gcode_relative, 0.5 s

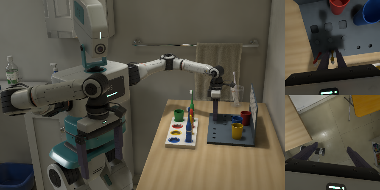R 497 -353 250, 0 0 -100, 0 -100 0, 128. L 342 590 30, 0 0 -100, 49 -87 0, 26. Base. Camera 1215 -937 816, -64 69 -35, 74 67 -4

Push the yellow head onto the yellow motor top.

T2 G91 G1 X0.0 Y0.0 Z0.0 A0.0 B0.1 C0.0 S0.1
